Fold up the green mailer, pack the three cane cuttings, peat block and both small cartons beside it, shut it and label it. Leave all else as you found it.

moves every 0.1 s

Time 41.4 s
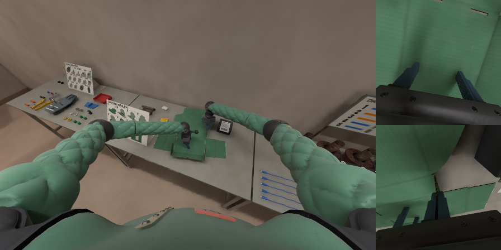C551 R543723416494593463599500484002e611622335 L505735389520598497484500401081e394623337 E500550

R498488484526500496500
R497489482526500496500
R497491481526500495500
R496493480525500496500e522500484
R495495479523500497500
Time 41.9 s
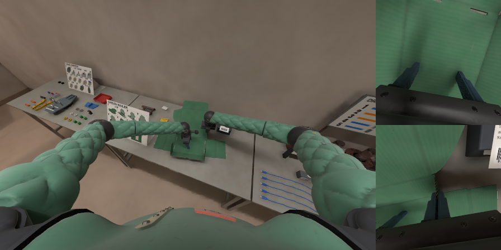C551 R542718408503599514599499483002e633620323 L504735389520598496482500402081e393623338 E500550

R494498473515500498506
R493502467506500499500
R492509465
R492514467499499500506e499510493
R494511479
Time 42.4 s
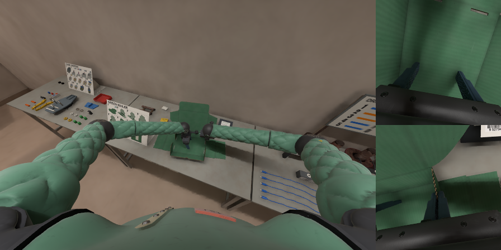C551 R539720393506593535598500482003e638625315 L504735389520598496482500402081e393623338 E500550

R497505491
hold
hold
R498502498499500500490
R498504498 L497505499500499500505
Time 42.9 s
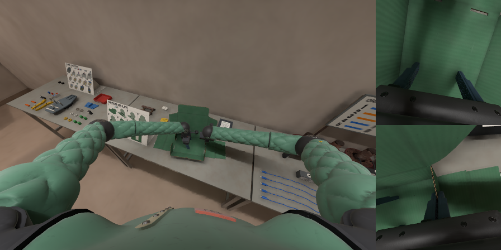C551 R539722391506594534599500483002e638625315 L504735389520598496482500402081e394623339 E500550

L495484499501499501500
L491460498501499503500
L486444495501499504500e479471508
L477445490501499504500e474468505
L467452484500499505500
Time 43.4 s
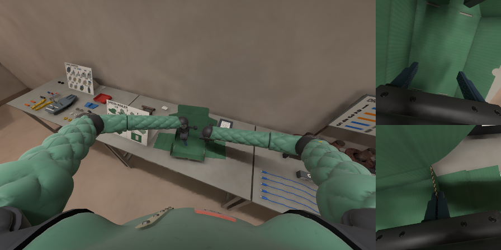C551 R539722390507594534598500482002e638625314 L498715386515599499483501401086e383612339 E500550

R498504498 L459461479500500506500
L452477475501500507500
L449494474501500508500
L455515477500500507500e479498487
L466530485500500506500e492507491
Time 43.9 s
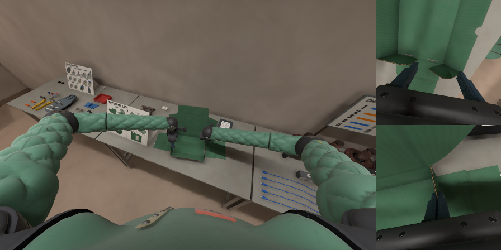C551 R539722391507594535598500482002e639625315 L475708375503600500483501401086e365603333 E500550

L483525501e504508499
L498510516
L504501524
L504502525
L504505525
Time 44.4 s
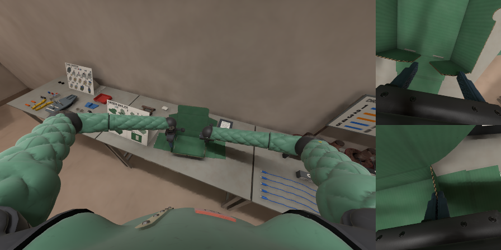C551 R539722391507594535598500482002e638625315 L471714383499600499483499401086e368605335 E500550

L504508523
L502511520
R499503499498499501520 L502512515502500500471
R499500499 L500513509
R499497500499499500500 L499515504
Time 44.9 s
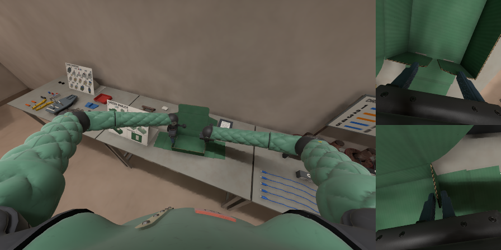C551 R539722391506594534598500482014e638625315 L473716393499600499483499402084e374606338 E500550

R499495502 L498515500
R499498500
R499509492
R498520486
R498524483e493512496
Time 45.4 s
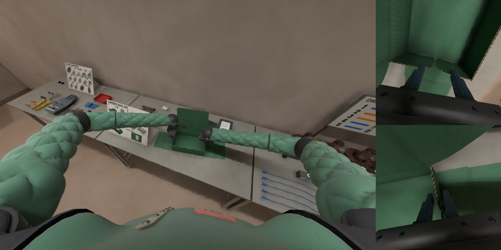C551 R538726389506594533599500483022e638627314 L473717393499600500483500401056e374607338 E500550

R498523484500500500478e493510497
R498513491
hold
R500500499
hold
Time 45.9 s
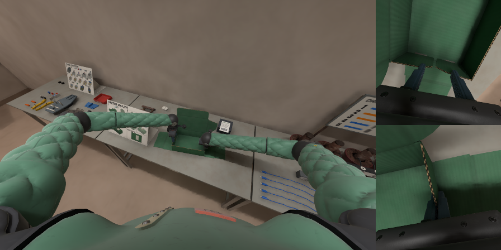C551 R538732385506594533598500482002e637630312 L473717393499600500483500402056e374607338 E500550

hold
hold
R500501499
hold
R500502499
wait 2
L491490493502496498500e487494495
L484474486504491495500
L481473484507482491500
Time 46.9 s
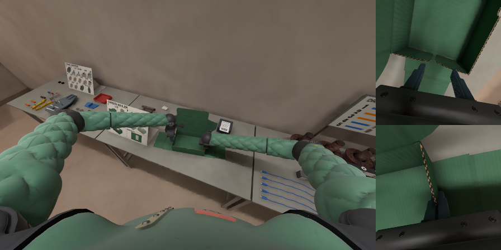C551 R537732384506594533598500482002e637630311 L469712390502600502489502401057e367603334 E500550

L482484483509475487460
L479492481510473486460
L475496479510472486460
L476500480509472486460
L476504481509472486478
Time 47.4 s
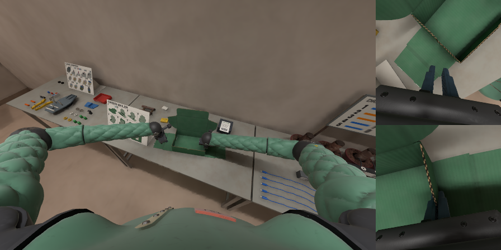C551 R538732384506594533598500483002e638630312 L458708380520595526541516410017e344608310 E500550

L478509483510473486500
L479515483510472486500e483522455
L482519485510473486500e490522461
L484521487510475487500e496527462
R501502499501501502500 L486521489509475488500
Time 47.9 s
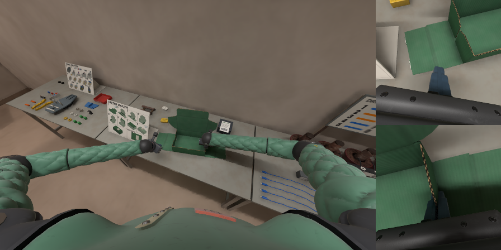C551 R538732384506594533598500483002e638630312 L448715374524583550580513441000e335619286 E500550

R501502500501502506500 L487519492509475488500
R501502500502503508500 L489525497508478489500
R501502500502502509500 L491536503506483492500
R502501500502501508500 L496533514504489495500e522530495
L502519525e520518512
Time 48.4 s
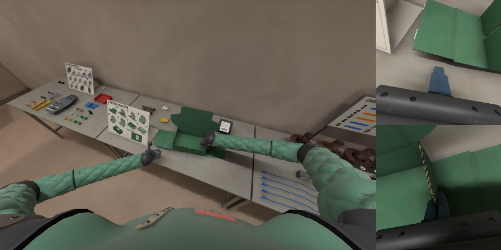C551 R538732385495593535597512480002e642630308 L441732374515571569598500479000e341637271 E500550

L506505532e517509521
L507499531e515505523
R500503500500500499500 L506491522e509501519
R499504499499500495500 L506479512e502495514
R499506499499500492500 L509469503497500501500e498488517
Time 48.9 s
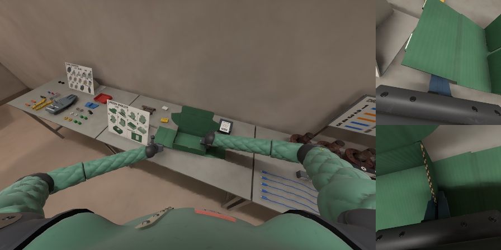C551 R538732385498594535597510479002e640631308 L444730387514571569598500480000e345638279 E500550

R499509498498499491500 L518462501491500502500e500483529
R501510498498499492500 L526462501485500500540e505481538
L531463504481501495540
L534468506478502490540
L537475508477503485540
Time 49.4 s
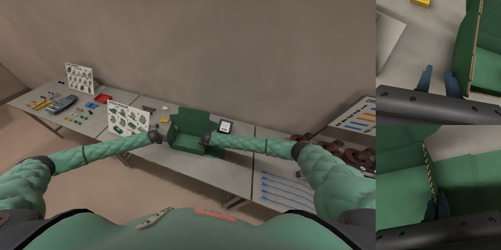C551 R538732386506594533598501479002e637631312 L456713389518584551598491480028e347628296 E500550

L537484510480504481522
L533494511486503479500
L529504513491502480500
L525513515495501483500
R502510497500499499500 L521518512498500489500
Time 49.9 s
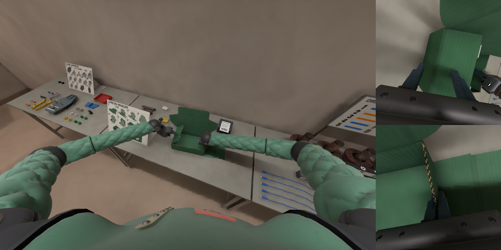C551 R538732386507594533598500479002e636631313 L472709395549584525587454481060e353628304 E500550

L517520505500499497500
L514520500501499507500
L510523498503500516500e523509516
L506523498505500521492e525508518
L501527498505499524500
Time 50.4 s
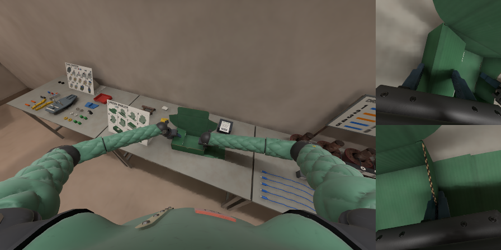C551 R537732386508594533598500479002e636631313 L479722397539588527592466480061e363633309 E500550

L498525499505499523475
L494520500504500521500
L495517499503500516490
L492510501502499511472
L494507501501500506500
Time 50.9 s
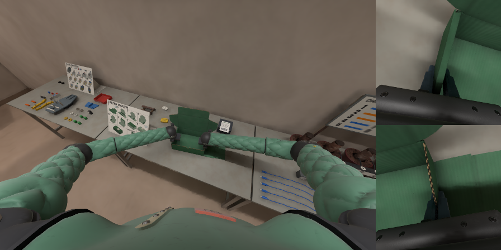C551 R537732385508594533598500479002e636631313 L474731399508594533598499480010e371637314 E500550

L500505498
R501507498500499501525 L500505499
R501504497 L500505499500499500497
R500496495
R499483494e504493503
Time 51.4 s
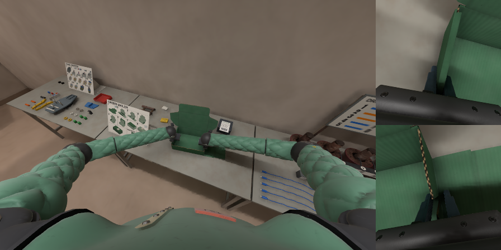C551 R537732384507594533598500479027e636631312 L474730398508594534598500478009e371636314 E500550

R498469490e508487504
R497459485e511486502
R498463486
R499481493
R500495499
